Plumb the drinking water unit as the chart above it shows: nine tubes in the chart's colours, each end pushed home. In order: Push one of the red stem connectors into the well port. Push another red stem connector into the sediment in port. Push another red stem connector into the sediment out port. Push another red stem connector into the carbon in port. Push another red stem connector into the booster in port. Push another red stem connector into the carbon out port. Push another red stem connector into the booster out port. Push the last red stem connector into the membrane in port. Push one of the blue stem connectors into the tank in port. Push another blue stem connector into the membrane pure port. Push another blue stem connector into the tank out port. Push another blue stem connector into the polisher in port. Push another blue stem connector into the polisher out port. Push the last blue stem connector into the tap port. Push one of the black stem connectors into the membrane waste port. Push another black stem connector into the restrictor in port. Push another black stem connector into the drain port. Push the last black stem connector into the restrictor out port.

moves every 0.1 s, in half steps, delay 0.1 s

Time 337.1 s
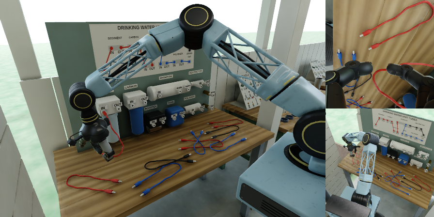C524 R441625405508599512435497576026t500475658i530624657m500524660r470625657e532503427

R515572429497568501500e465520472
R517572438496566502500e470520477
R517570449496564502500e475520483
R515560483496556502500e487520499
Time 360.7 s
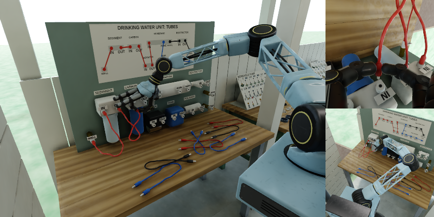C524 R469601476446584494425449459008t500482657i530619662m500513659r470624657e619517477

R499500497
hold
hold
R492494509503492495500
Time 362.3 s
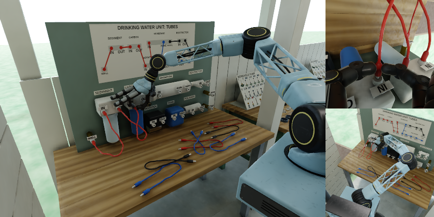C524 R464600481450586493426453452008t500481658i530619662m500513659r470624657e612520478

R490498517
R490500520
R488500523
hold
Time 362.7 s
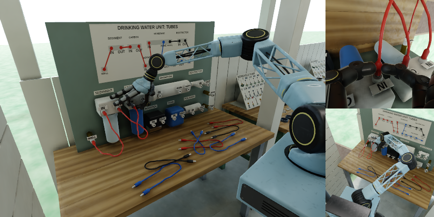C524 R464599483450586493426453452008t500481658i530619662m500513659r470624657e612521478

hold
hold
R498500503
R502500497
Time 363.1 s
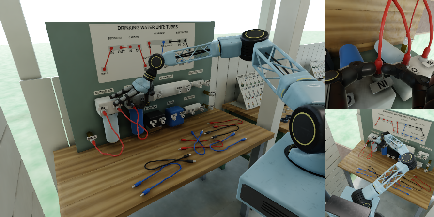C524 R463599484450586493426453452008t500481658i530619662m500513659r470624657e611522479

R503502495
hold
hold
Rt500510494i500499500m500485491r500501499
Rt500504498m500494497
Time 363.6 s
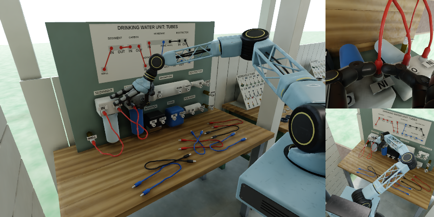C524 R463599484450586493426453452008t500481658i530619662m500513659r470624657e612521478

Rt500499500i500501500m500500501r500501500
R500500496m500501500
Rt500499500
Rt500499500m500501500
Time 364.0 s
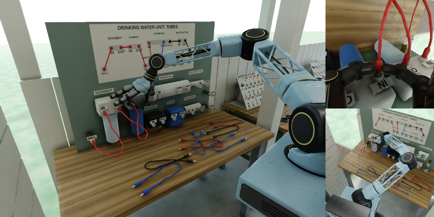C524 R463599483450586493426453452010t500480658i530617663m500514659r470624657e612521478

Rt500497500m500503500
Rt500493500i500502499m500509500
Rt500491501i500504497
Rt500494500i500504497m500507501
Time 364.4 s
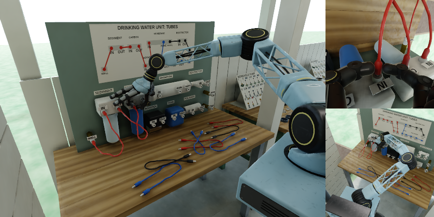C524 R463599483450586493426453452016t500477658i530620661m500517659r470625657e612521478

R502500501t500499500i500503498m500503501
Rt500502500
R502500501i500502498
hold
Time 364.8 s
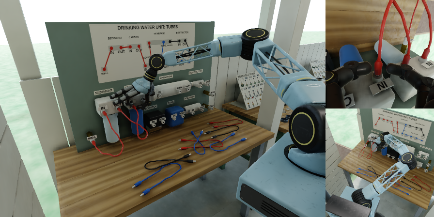C524 R463599483450586493426453452027t500473658i530623658m500523660r470625657e612521478

hold
hold
R502504497
R502506492500502500500
hold
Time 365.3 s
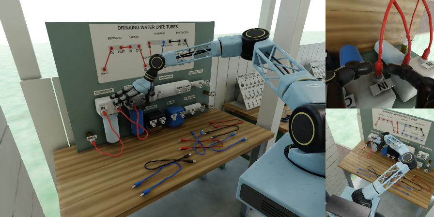C524 R464600483450586493426453452025t500474658i530625657m500523660r470625657e612521478

R499500495
R499500497
hold
hold
Rt500503500m500497500
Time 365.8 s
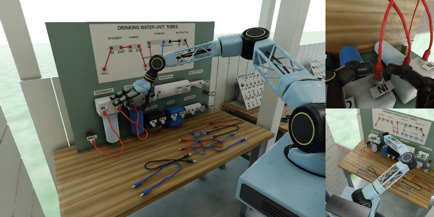C524 R464600482450586493425453453025t500474658i530625657m500523660r470625657e612520478

Rt500505500m500495500
Rm500495500
Rt500504500m500495500
Rt500503500m500495500
Rt500503500m500495500
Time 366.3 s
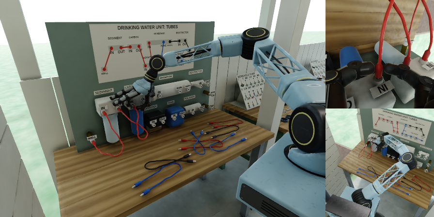C524 R464600482450586493425453453015t500479658i530625657m500517660r470625657e612520478

Rt500498500m500498500
Rt500505497i500497503m500491495r500497503
Rt500511493i500493506m500482488r500493506
Rt500516490i500493506m500476483r500493506
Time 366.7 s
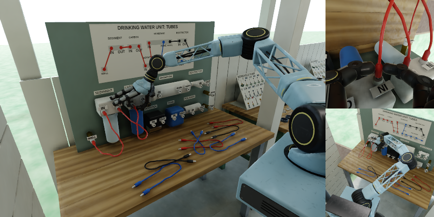C524 R464600482450586493425453453011t500480658i530624658m500514660r470624658e612520478

Ri500492506m500477485r500492506
Rt500516491i500492506m500476485r500492506
R502498501i500492506m500476486r500492506
Ri500492505r500492505
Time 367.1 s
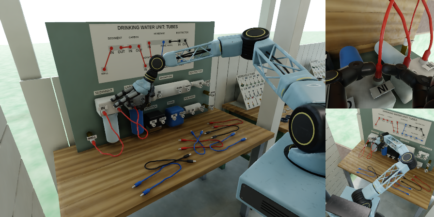C524 R464600482450586493425453453009t500481657i530615665m500513658r470615665e612520478

Ri500492505r500492505
Ri500509493m500476485r500508494
Ri500515489r500515489
hold
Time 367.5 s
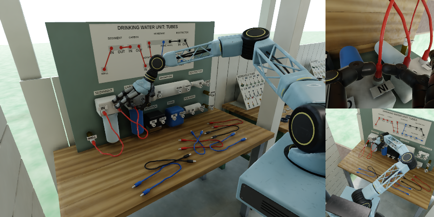C524 R464600482450586493425453453008t500481657i530608669m500513659r470608669e612520478

Ri500511491r500511491
hold
hold
hold
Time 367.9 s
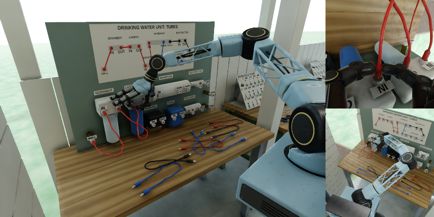C524 R464600482450586493425453453008t500481657i530625656m500513659r470625657e612520478

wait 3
R497498505
R494498510
R492498516
R490500520
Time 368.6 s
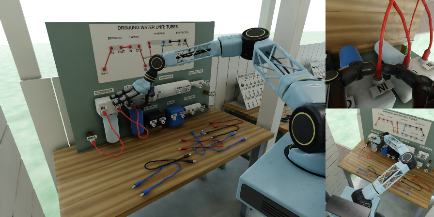C524 R464600483450586493425453453008t500481657i530627655m500513659r470626656e611520478

R491500518
hold
hold
R498500503
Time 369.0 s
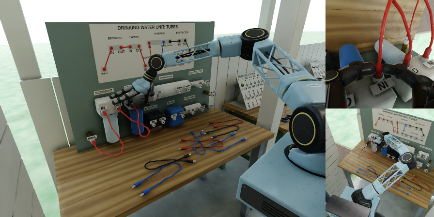C524 R463600484450586493425453453008t500481657i530627655m500513659r470626656e611521478

R501500498e505506503
R502500497e504508505
Re501506503
R499500497
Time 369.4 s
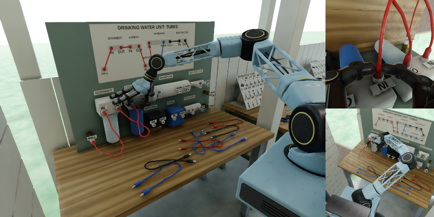C524 R463600484450586493425453453008t500481657i530627655m500513659r470626656e611522479

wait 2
Rt500512493m500481489
Rt500504498m500493497
Rt500499500m500499500
Rm500501500
hold
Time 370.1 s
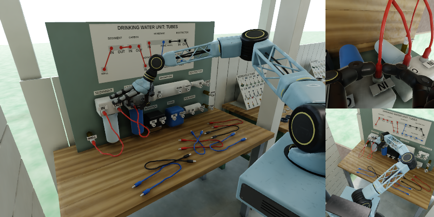C524 R463600484450586493425453453011t500480658i530627655m500514660r470626656e611522479

Rt500500499
Rt500497499m500502499
Rt500493500m500508500
Rt500492501i500499501m500510500r500499501
Rt500495501m500507501
R502500501t500500501m500502501
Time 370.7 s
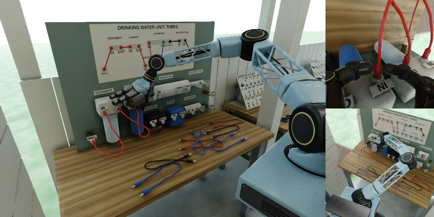C524 R463600483450586493425453453024t500474657i530626655m500521659r470626656e611522479

Ri500499501
Rt500502500
hold
hold
R522484487
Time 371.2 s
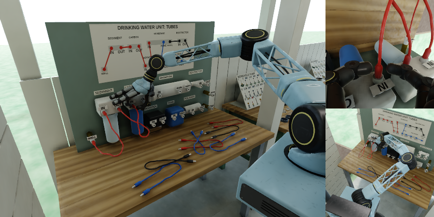C524 R463600483450586493425453453026t500474658i530625657m500523660r470625656e611522479

R545470476500496500500
R575472480501488498500r500499500
R590490494501476494500e577514504
R600516516502466492500e576544513
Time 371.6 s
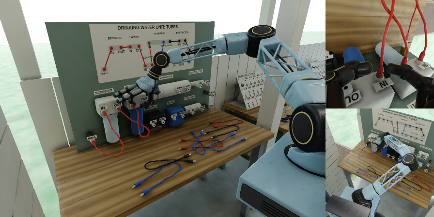C524 R474596480451587492428454449026t500474658i530625657m500523660r470624657e623519477

R603532530503460490500e570558516
R600548535506458490500r500501500e557558514
R595558532508456486500e546548509
R590570524512458484500e534538506
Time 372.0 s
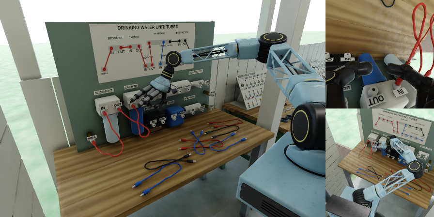C524 R492601485458589484440460431026t500474658i530625657m500523660r470625656e634527480

R587578518515460483500e528526503
R584584511518462483500e523514500
R581588505520462482500e522510499
R578588503524462484500e521504496
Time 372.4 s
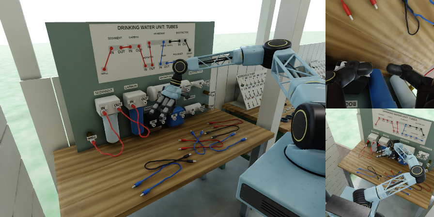C524 R510617489472595483459473413026t500474658i530625657m500523660r470625657e642533480

R577588504525462485500e524504496
R572584504524464487500e521506496
R562582502522468490500e518506497
R542574500516478493500e509510501
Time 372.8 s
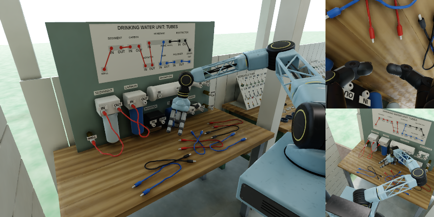C524 R526634490484599494482491402026t500474658i530625657m500523660r470625657e647535480

R522562499509488496500e500516504
R507536500e495514504
R503514499
hold
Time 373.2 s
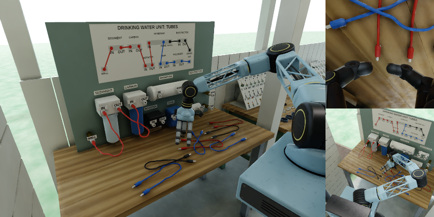C524 R532647490488599500493499400026t500474658i530625657m500523660r470625657e648538480

hold
hold
R509522501503500499500
R516542500
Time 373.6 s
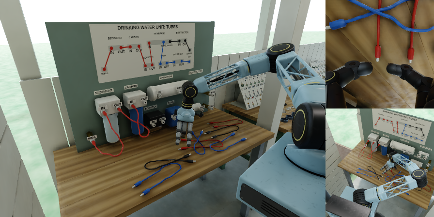C524 R532647490488599500492499400026t500474658i530625657m500523660r470625657e648538480

R516552500e509530505
R513548501e506532506
R506542501e499526506
R503536499e492518505
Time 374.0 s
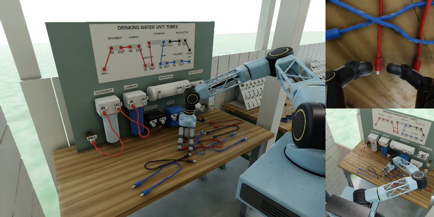C524 R535657490488599501492500400026t500474658i530625657m500523660r470625657e649542481

R500520500e493512503
Re497504501
Ri500502498m500501501
R502504501
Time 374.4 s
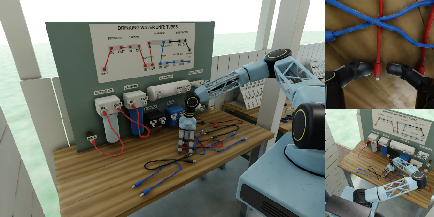C524 R535660490488599501492500400025t500475657i530625656m500523659r470625657e648545481

Rt500500501
Rt500502501i500499501m500498501
Rt500504501m500496501
hold
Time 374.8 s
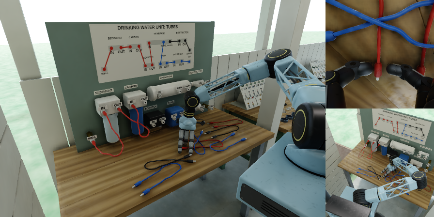C524 R535660490488599501492500400023t500476657i530625656m500522659r470625657e648545481

Rt500504501m500496501
Rm500496501
Rt500503500m500496500
Rt500503500m500496500
